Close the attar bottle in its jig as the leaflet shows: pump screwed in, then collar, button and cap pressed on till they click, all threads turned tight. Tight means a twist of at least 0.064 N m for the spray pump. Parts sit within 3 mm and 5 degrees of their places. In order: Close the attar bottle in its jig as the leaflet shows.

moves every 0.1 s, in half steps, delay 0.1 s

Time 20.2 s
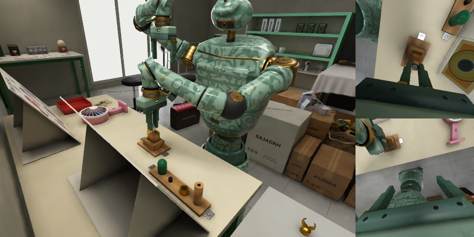C527 R486535456500600500431500572110e456498518 L479591407500600499435500424018e545558386

L501500502500498500513
L501500502500494500500
L501500502500472500500
L501500502500444500500
L503498501498416501500
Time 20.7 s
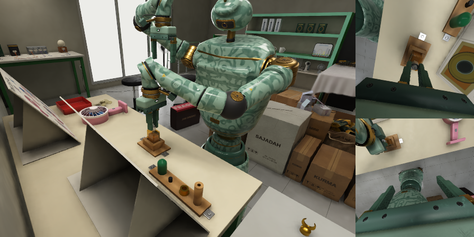C527 R486535456500600500431500572110e456498518 L479591407500600499438500421018e545557386

L502496499499402503500
L500498500499394503500
L500498500501394502500
L501498502501394502500
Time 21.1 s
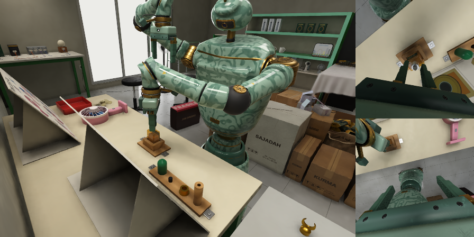C527 R486535456500600500431500572110e456498518 L479591407500600499506499400031e546551383

L503498501500394500500
L503498501500394500500
L500498500498394501500
L500498500498394501500
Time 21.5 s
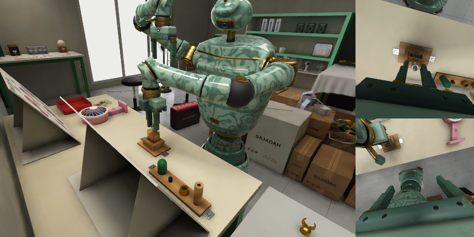C527 R486535456500600500431500572110e456498518 L479591407500600500575500434031e546544382

L501498502501394502500
L501498502501394502500
L501498502500394500500
L501498502500396500500
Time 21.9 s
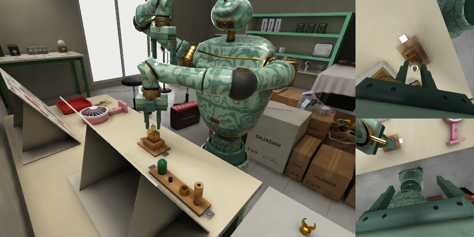C527 R486535456500600500431500572110e456498518 L479591407500600500600500507031e547538381

L500498500498394501500
L501498502498394501500
L501498502500394500500
L501498502501394502500
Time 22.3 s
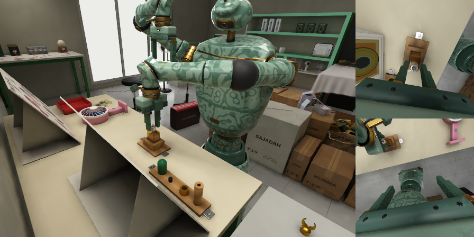C527 R486535456500600500431500572110e456498518 L479591407500600499566501575031e547531382

L500498500499394503500
L503498501500396500500
L503498501500394500500
L501498502500396500500
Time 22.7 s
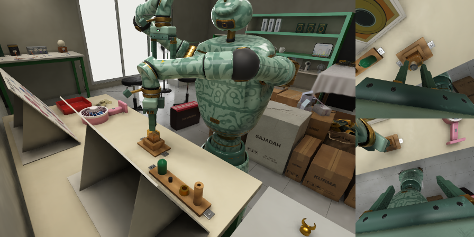C527 R486535456500600500431500572110e456498518 L479591407500600500494500600031e547525384

L501498502498396501500
L500498500498394501500
L500498500499400503500
L500498500501438502500
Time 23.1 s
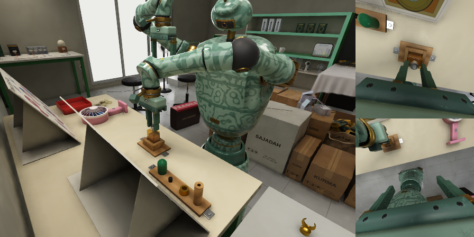C527 R486535456500600500431500572110e456498518 L479591407500600499425501566031e546518387

hold
L502498499500496500500
L501498502
hold
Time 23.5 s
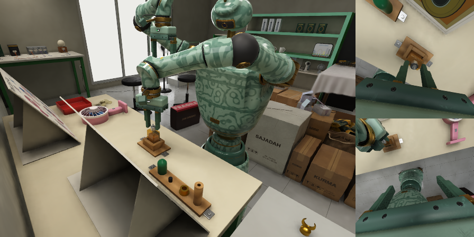C527 R486535456500600500431500572110e456498518 L479591407500600500410500543031e546516388

hold
hold
L502500499500502500469
L502502499500506500500
L501502502500528500500
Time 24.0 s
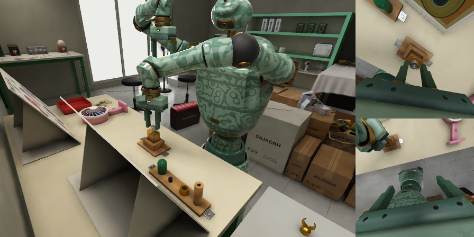C527 R486535456500600500431500572110e456498518 L479591407500600500410500543031e546516388

L501500502500556500500
L500502500500582500500
L500502500502598499500
L501502502502606499500
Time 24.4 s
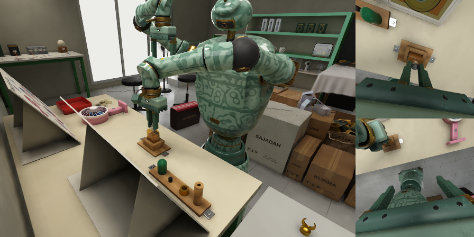C527 R486535456500600500431500572110e456498518 L479591407500600499431500573018e546520386

L501502502502608499500
L499502503500608500500
L498502501500606500500
L498502501502606499500
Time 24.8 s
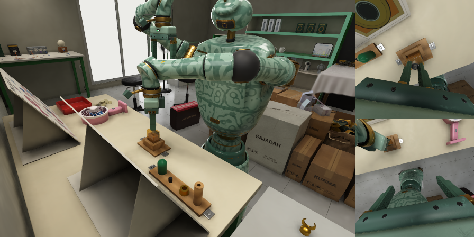C527 R486535456500600500431500572110e456498518 L479591407500600500493500600018e547527383

L500502500502606499500
L501502502500608500500
L499502503500608500500
L499502503502606499500
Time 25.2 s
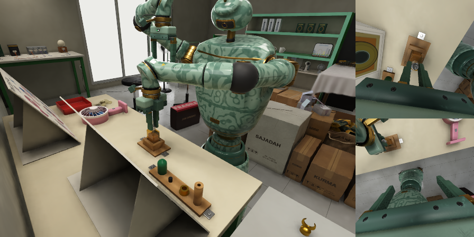C527 R486535456500600500431500572110e456498518 L479591407500600500573500569018e547534382

L499502503502606499500
L501502502502608499500
L502502503500608500500
L502502503500608500500
